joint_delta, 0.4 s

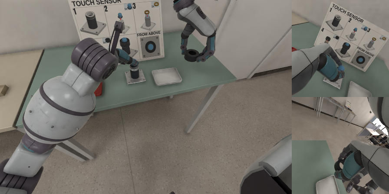R joints 163 61 -128 114 113 -115 -164, 558 -407 146, 1 0 -100, -85 -52 0, 44, tips 23 24 154, 30 87 155, 5 89 153. L joints 81 15 -52 122 21 -88 109, 681 -188 101, 13 -77 -63, -93 -31 18, 10, tips 21 -37 153, 23 -78 154, 9 -55 79. Torso joints 280. Base. Camera 244 -34 441, 54 -28 -79, -46 -89 0

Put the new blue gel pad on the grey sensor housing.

R500500500500500500499485t501519497i499491498m501492498 L498500500499498501499490t501493498i501508498m500500500 B500500500
